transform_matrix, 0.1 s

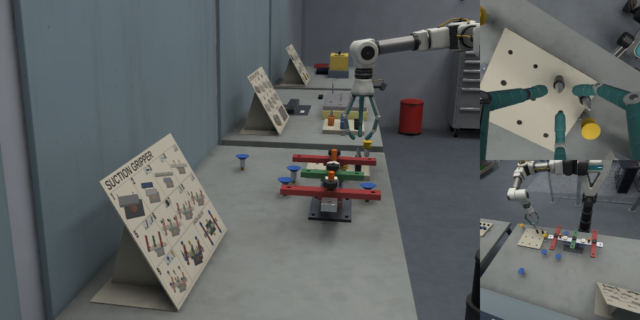R 385 -471 137, 0 0 -100, 1 100 0, 39, tips 0 -26 199, 22 13 199, -23 13 199. Base. Camera 455 1519 603, 17 -95 -27, -98 -18 0
matrix: -1.000 0.007 -0.001 0.385 0.007 1.000 -0.001 -0.471 0.001 -0.001 -1.000 0.137; gripper: 0.039; thumb: 0.000 -0.026 0.199; index: 0.022 0.013 0.199; middle: -0.023 0.013 0.199
base: 0.000 0.000 0.000

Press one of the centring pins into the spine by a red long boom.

matrix: -1.000 0.007 0.001 0.385 0.007 1.000 -0.006 -0.472 -0.001 -0.006 -1.000 0.126; index: 0.023 0.013 0.199
